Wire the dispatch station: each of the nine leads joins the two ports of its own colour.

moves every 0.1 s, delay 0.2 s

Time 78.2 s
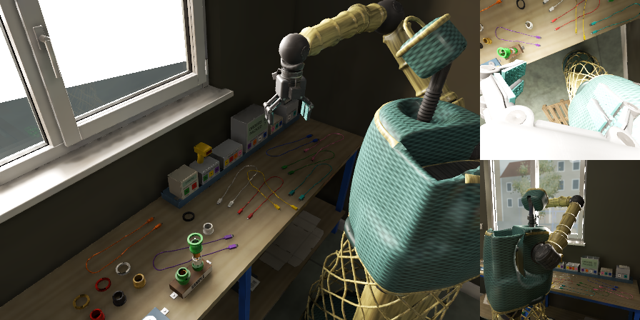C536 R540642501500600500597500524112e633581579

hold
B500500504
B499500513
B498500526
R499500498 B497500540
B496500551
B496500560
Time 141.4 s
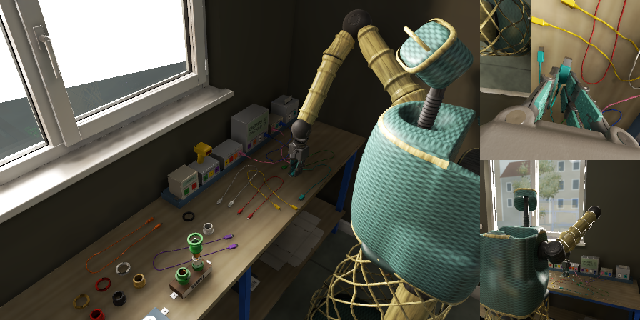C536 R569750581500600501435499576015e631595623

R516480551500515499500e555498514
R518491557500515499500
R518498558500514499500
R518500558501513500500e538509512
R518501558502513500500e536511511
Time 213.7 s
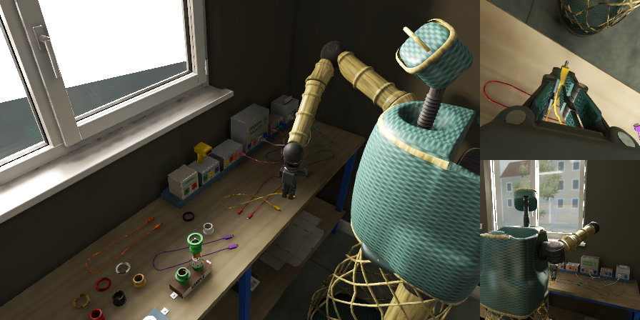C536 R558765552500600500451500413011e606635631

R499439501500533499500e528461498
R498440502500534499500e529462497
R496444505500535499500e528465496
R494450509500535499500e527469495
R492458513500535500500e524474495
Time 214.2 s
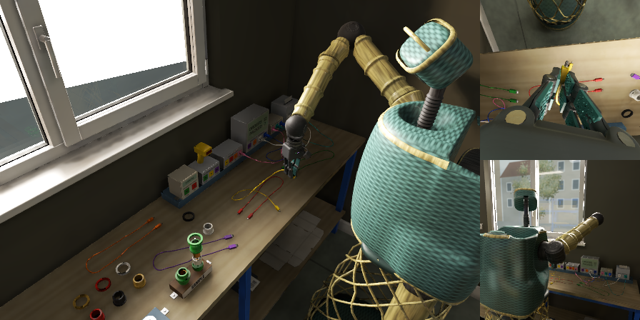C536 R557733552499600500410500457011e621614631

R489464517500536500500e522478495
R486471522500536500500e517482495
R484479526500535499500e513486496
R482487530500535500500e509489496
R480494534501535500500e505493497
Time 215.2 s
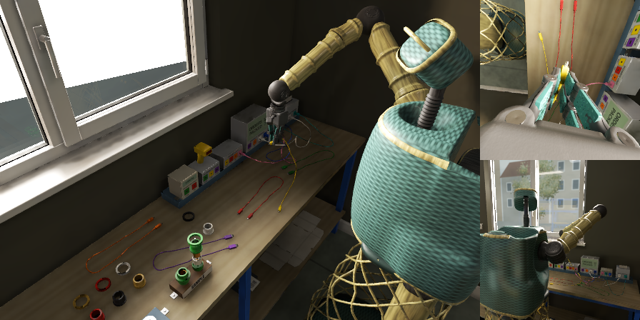C536 R540712582500600500438501578011e636598628

R472528531501535501500e475509495
R471537525501534501500e468513493
R471544519501533500500e461517492
R472551511501531500500e457521490
R473555504501528501500e456524488
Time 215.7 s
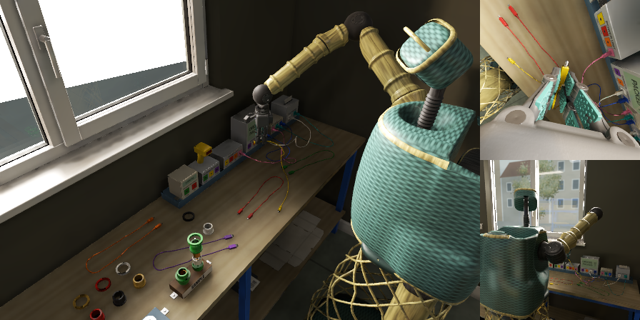C536 R524729600501600499505501600011e620605625

R476557499501526501500e456527487
R477555497501524501500e458529487
R477551497501521501500e462530487
R478544500500518501500
R477530505500512501500
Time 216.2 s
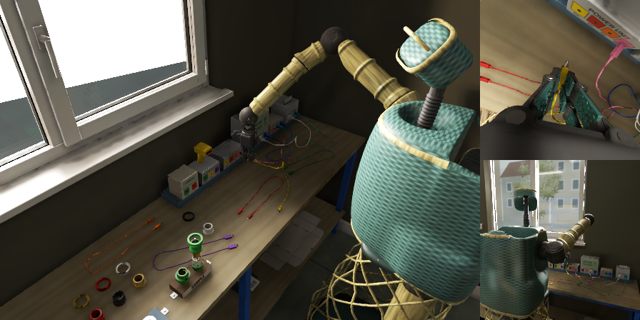C536 R510759602501600500551500586011e597620619

R478517510500506501500
R483507510
R489502507501501501500
R492500505
R494500503500500500500
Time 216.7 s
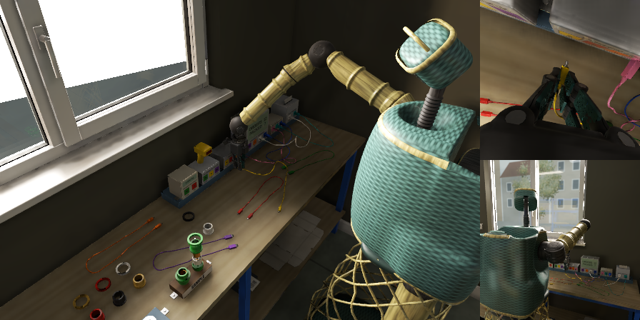C536 R500768606500600500562500578011e589630617

hold
hold
hold
hold
hold
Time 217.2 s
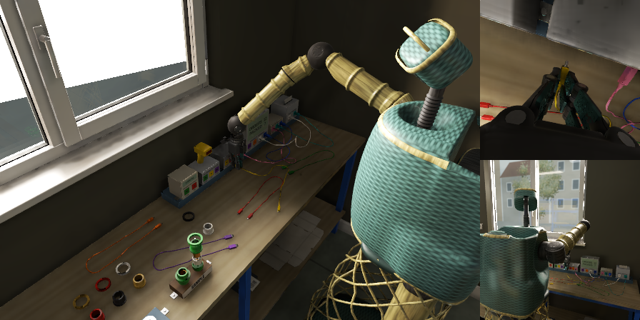C536 R498768607500600500562500578011e589631617

R500500500
hold
R495499501e499504501
R488498502e496508500
R486499503e495508498
R489499503e496506498
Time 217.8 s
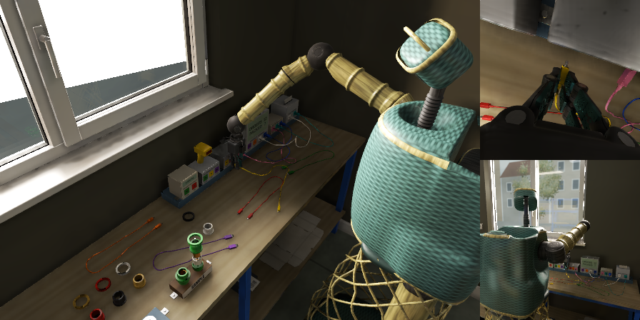C536 R497767607500600500562500578011e589632617

R492499504e497505499
R494499504e498504500
R495500504
hold
R497499502501500501500
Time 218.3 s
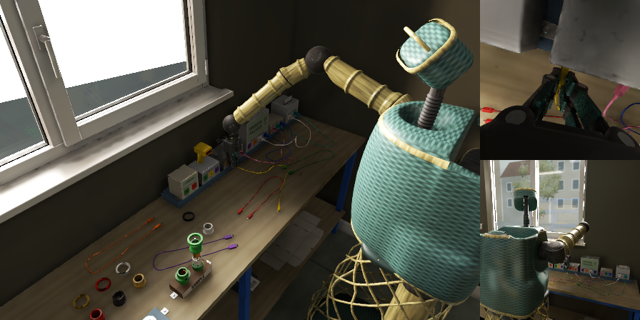C536 R493767609501600499562500578011e587635616

R498499501
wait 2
R497499502
R494499504
R492499505
R492498506
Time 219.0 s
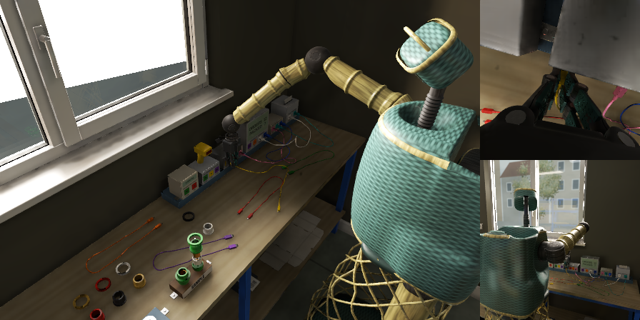C536 R492767610501600500562500578011e586636616

R492498506
hold
R491499506
hold
hold
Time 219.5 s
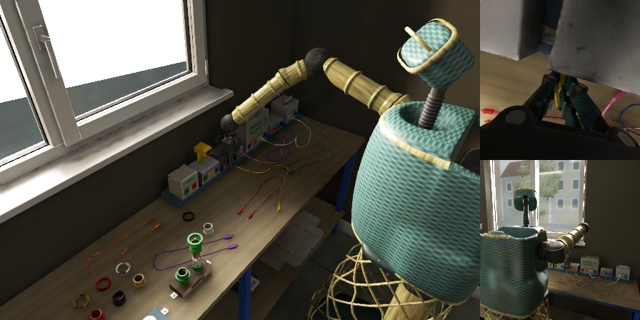C536 R491767610502600499562500578011e586637616

R496499503
R500499500
R501498499
hold
hold
R500499499
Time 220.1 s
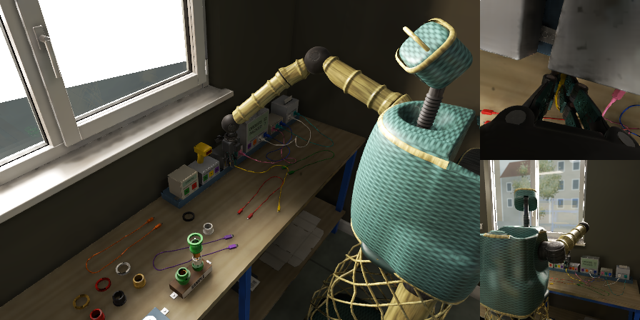C536 R491767610500600500562500578011e586635616

hold
hold
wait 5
R500500499500500500519
hold
hold
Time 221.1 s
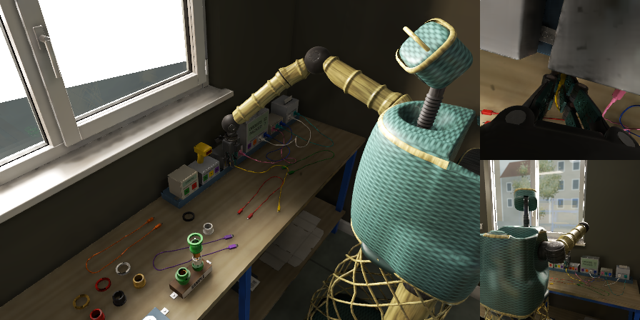C536 R491767610500600500562500578011e586635616

hold
R501498500
R503494498
R505489496500499500500
R510483492500498500500
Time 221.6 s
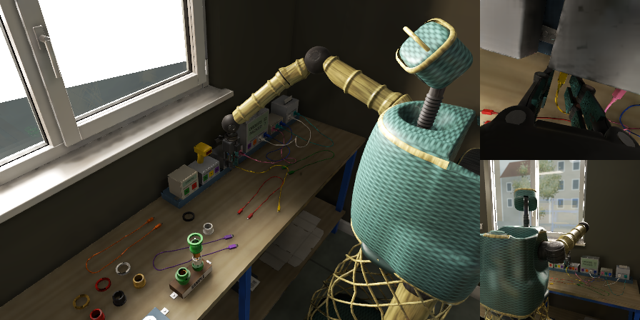C536 R492767610500600500562500578030e586635616

R514479488500494500500
R520482481500484500500e515480505
R525489476500475501500e516484507
R527496474500469501500e516488508
R527499473500465501500e514493509
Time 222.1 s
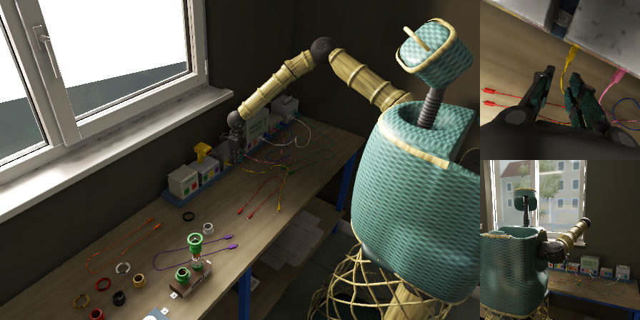C536 R501758602499600500543500590030e593624617

R527501473500464500500e513496509
R527502473500464500500e513497509
R527502472499464501500e512499509
R527501473499464501500e512499509
R528501473499464501500e511500508
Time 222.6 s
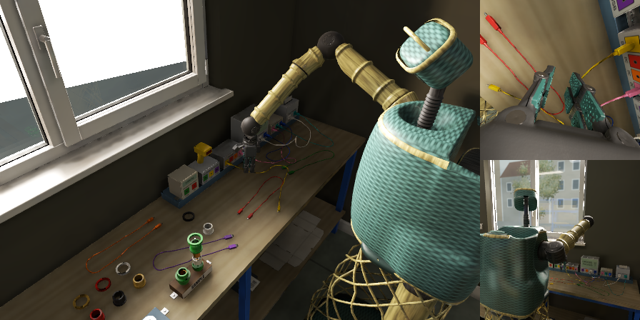C536 R514759588497600500483499599030e599621621

R528502473499465500500e510502508
R527502473499465500500e509503508
R527503472499464500500e507504507
R529506471498464500500
R530510470498465500500
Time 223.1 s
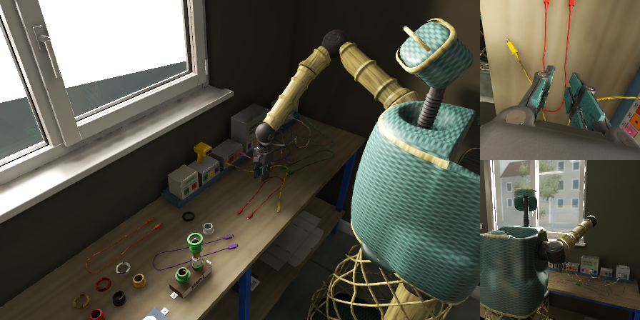C536 R531760572497600497421499561030e605621625

R528514472499470500500e496508501
R525516475499476500500
R520516480499483500500
R514514486499490500500
R509510491499495500500
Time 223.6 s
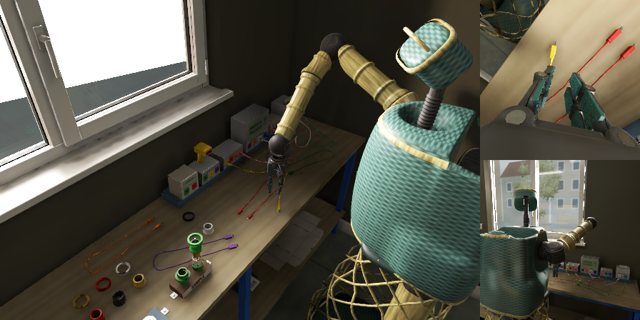C536 R545767558499600494401500514030e602625625

R504505496500498500500
hold
hold
R500501500
R502509498500501500500e497509502
R503518496500502500500
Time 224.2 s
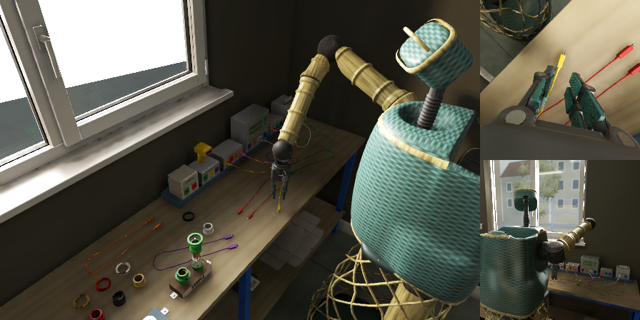C536 R547770556499600493400500509030e600626624

R503524496500503500500
R503525497
R502521498500501500500
R501516499e495514501
R500510500
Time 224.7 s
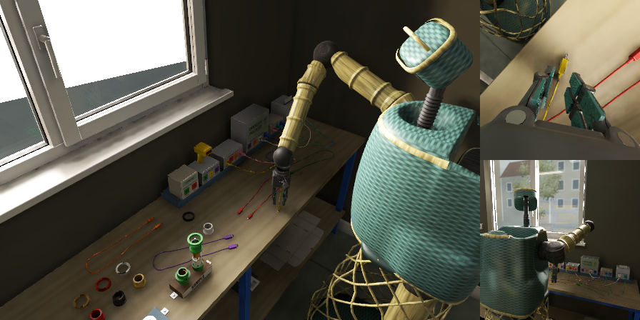C536 R548780554499600493401500512030e596633624

R500505500
hold
R500501500
hold
hold
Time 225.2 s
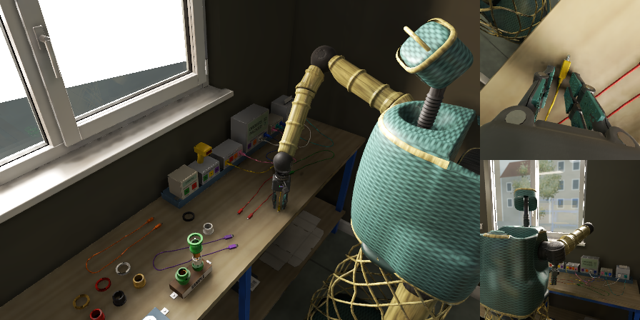C536 R548785554499600493401500512030e594637624

hold
R500501500500500500490
R500501500500500500490
R500501500499500500473
hold
R500501500500500500500
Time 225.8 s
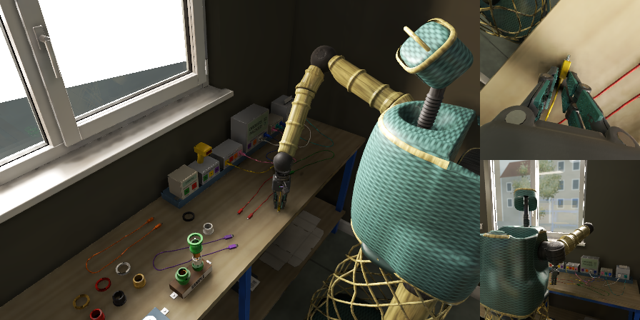C536 R549785554499600493401500512012e594637624

hold
R500496500
R500488500
R500478499500504500500
R500469499500511499500e514479504
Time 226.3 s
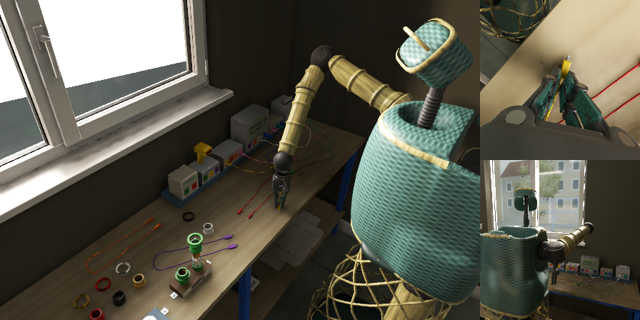C536 R548784554499600493401500512011e594637624

R499460500500518500500e520474505
R498453500499524500500e523468503
R493453502499529500500e522468501
R484459505500533500500e515474497
R474471508500535500500e506482495
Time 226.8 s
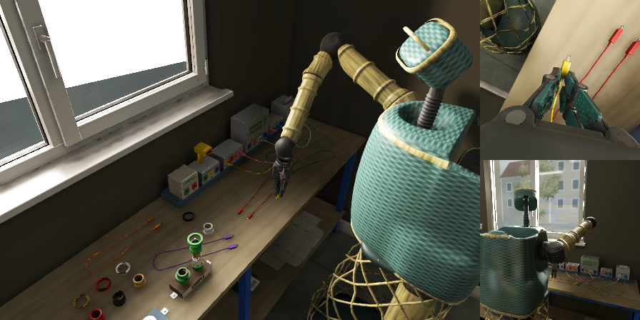C536 R547761554496600493412499548011e605620625

R465483510499535500500e496490492
R458492513499535500500e489496490
R454496514500535501500e484500488
R453499515501535501500e480501486
R453500515501535501500e478501483
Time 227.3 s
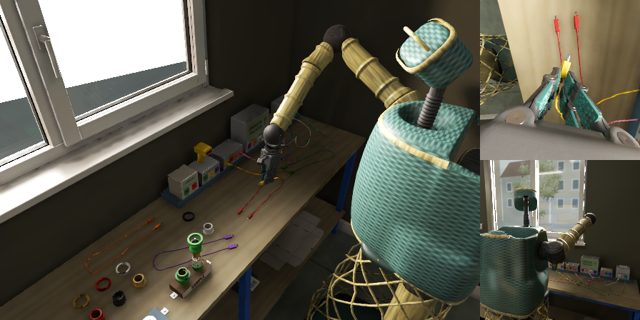C536 R528751561492600496460500592011e603615621

R453501515500535501500e477502482
R453501515500534501500e476503481
R454505516501534502500e474507480
R456512516502535502500e472511478
R462523516501531501500e471519480
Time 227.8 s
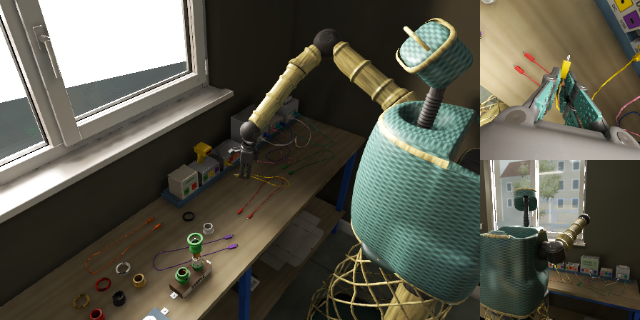C536 R503752569491600502525500597011e590618611

R471534514501524501500e473526485
R478534515501516501500
R480525517501508501500
R482512515500503501500
R486505512
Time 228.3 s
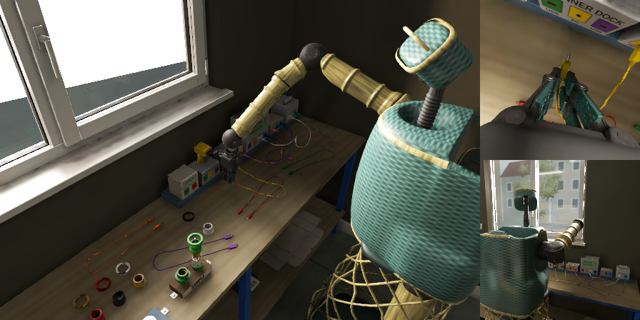C536 R486766578492599506561500579011e577631605

R490501508
R494500505501500500500
R497500502
hold
hold
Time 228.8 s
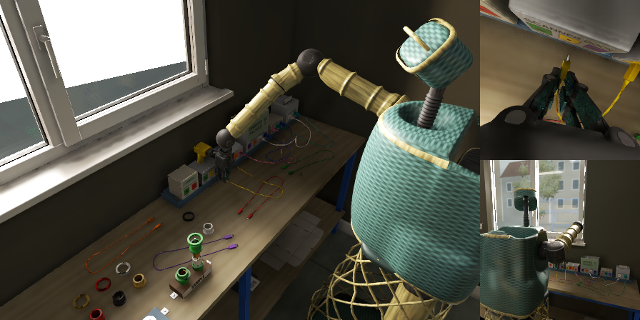C536 R482768582492599507562500579011e576634605

hold
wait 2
R494499501
R488499502e497509500
R488499503
R491499504
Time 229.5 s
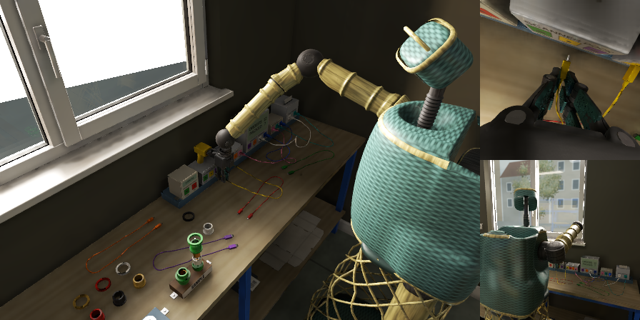C536 R480767582492599507562500579011e575635604

R493499504500500501500
R494500504
hold
hold
R497499502
